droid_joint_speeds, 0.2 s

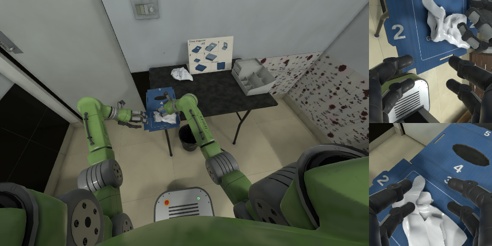R joints -17 -10 65 50 46 -75 81, 627 64 821, 51 54 -66, 71 -71 -3, 46, tips 18 -31 146, 18 31 146, -18 31 146, -18 -31 147. L joints 19 -13 86 29 88 -129 124, 534 184 826, 14 -63 -76, -9 -77 63, 46, tips 18 31 147, 18 -31 147, -18 -30 147, -18 31 147. Torso joints 584. Base. Head -7 56. Camera 103 -8 1419, 55 -7 -83, -12 -99 0

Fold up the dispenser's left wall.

[0.04, 0.07, -0.33, -0.03, 0.10, 0.45, -0.59, 0.63, 0.000, 0.000, 0.000, 0.000, 0.000, 0.000, 0.000, 0.000, 0.000, 0.000, 0.000, 0.000, 0.22, 0.25, 0.14, -0.64, 0.41, -0.48, 0.52, 0.64, 0.000, 0.000, 0.000, 0.000, 0.000, 0.000, 0.000, 0.000, 0.000, 0.000, 0.000, 0.000, 0.000, 0.000, 0.000, 0.00, 0.00, 0.00]
